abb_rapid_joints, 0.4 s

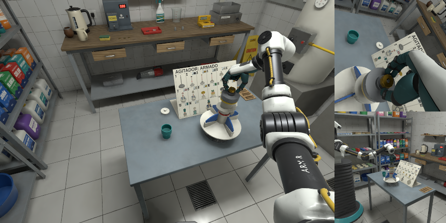R joints 59 41 58 57 -100 -54, 560 -497 305, 0 0 -100, 74 67 0, 32, tips 15 23 124, 24 70 126, 6 71 126, -10 41 66, -22 39 59. Torso joints 348. Base. Head -18 42. Camera 89 -32 733, 68 -23 -70, -31 -95 1
MoveAbsJ [59.5,40.6,57.6,57.3,-100.2,-54.2], vmax, fine, tool0;
g_MoveTo 32.3;
Set_thumb [14.9,23.3,124.3];
Set_index [24.2,70.2,125.6];
Set_middle [5.8,70.9,125.6];
Set_ring [-9.9,40.6,66.0];
Set_little [-21.6,38.8,59.4];
Set_torso [347.9];
Set_base [0.0,0.0,0.0];
Set_head [-17.9,42.1];

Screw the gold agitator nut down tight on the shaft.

MoveAbsJ [63.8,39.4,51.2,55.9,-102.7,-61.6], vmax, fine, tool0;
Set_thumb [14.7,22.7,124.3];
Set_index [24.2,70.1,125.6];
Set_ring [-10.0,40.9,65.5];
Set_little [-21.4,38.7,59.5];
Set_base [0.1,-0.1,0.0];
